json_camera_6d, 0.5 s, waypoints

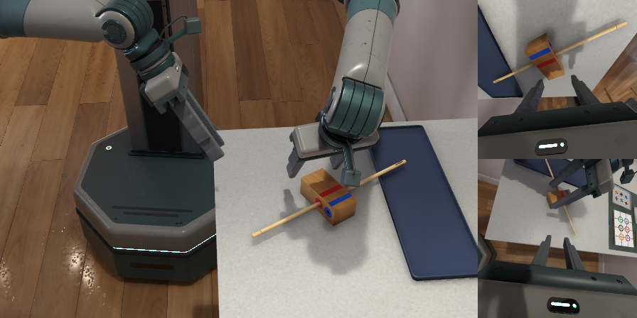R -41 -20 1064, 53 75 40, 2 45 -89, 33. L 135 12 1117, -11 32 94, -97 18 -18, 72. Camera 822, -2 -74 -67
{"right": {"position": [-0.041, -0.020, 1.064], "rotation": [0.851, -0.477, -0.222, 0.023, 0.454, -0.891], "gripper": 0.033}, "left": {"position": [0.135, 0.012, 1.117], "rotation": [0.229, 0.928, -0.293, -0.967, 0.182, -0.180], "gripper": 0.072}}

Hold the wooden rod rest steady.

{"right": {"position": [-0.041, -0.020, 1.064], "rotation": [0.851, -0.477, -0.221, 0.023, 0.454, -0.891], "gripper": 0.033}, "left": {"position": [0.144, 0.029, 1.123], "rotation": [0.458, 0.861, -0.221, -0.854, 0.357, -0.378], "gripper": 0.084}}
